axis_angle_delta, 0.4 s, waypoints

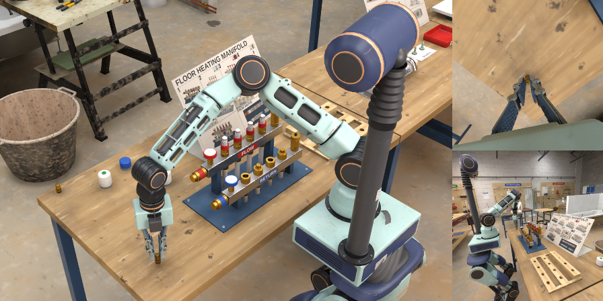R 342 441 48, 0 1 -100, -50 -87 -1, 13. Base. Camera -569 1048 1253, 57 -54 -62, -69 -72 0

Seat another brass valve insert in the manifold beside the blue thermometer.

position: 0.1 -3.3 6.9; gripper: 0.0
